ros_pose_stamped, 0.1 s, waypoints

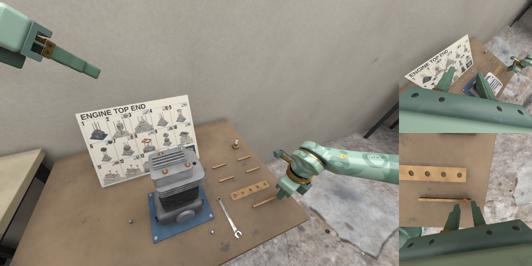R 445 -305 40, 2 -1 -100, 59 -81 2, 26. L 493 234 466, 58 -39 -71, -56 -83 0, 51. Base. Head 0 41. Camera 181 0 566, 75 0 -66, 0 -100 0
right_pose: {position: {x: 0.4452, y: -0.3046, z: 0.0398}, orientation: {x: 0.951, y: 0.308, z: 0.010, w: 0.008}}
right_gripper: {position: 0.0257}
left_pose: {position: {x: 0.4930, y: 0.2335, z: 0.4657}, orientation: {x: 0.884, y: -0.271, z: 0.364, w: 0.111}}
left_gripper: {position: 0.0505}
base: {forward: 0.0000, left: 0.0000, turn_left: 0.000}
head: {pan: 0.001, tilt: 0.722}

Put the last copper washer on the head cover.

right_pose: {position: {x: 0.4456, y: -0.3036, z: 0.0353}, orientation: {x: 0.951, y: 0.308, z: 0.010, w: 0.008}}
left_pose: {position: {x: 0.4933, y: 0.2340, z: 0.4649}, orientation: {x: 0.884, y: -0.271, z: 0.364, w: 0.111}}
base: {forward: 0.0000, left: 0.0001, turn_left: 0.000}
head: {pan: -0.004, tilt: 0.722}
